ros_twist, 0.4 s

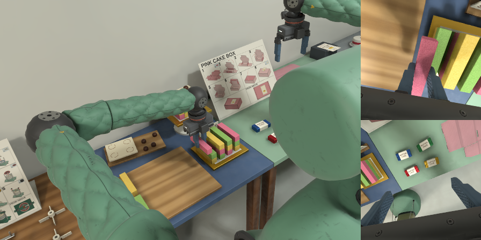R 791 -463 1142, 0 0 -100, 0 -100 0, 110. L 754 -35 893, 0 0 -100, 20 -98 0, 23. Camera -81 269 1642, 79 -22 -58, -35 -93 -12

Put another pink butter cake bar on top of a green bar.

right_twist: {linear: {x: -0.001, y: -0.001, z: 0.000}, angular: {x: 0.00, y: 0.00, z: 0.00}}
right_gripper: {position: 0.110}
left_twist: {linear: {x: 0.047, y: -0.057, z: -0.005}, angular: {x: 0.00, y: 0.00, z: 0.00}}
left_gripper: {position: 0.023}
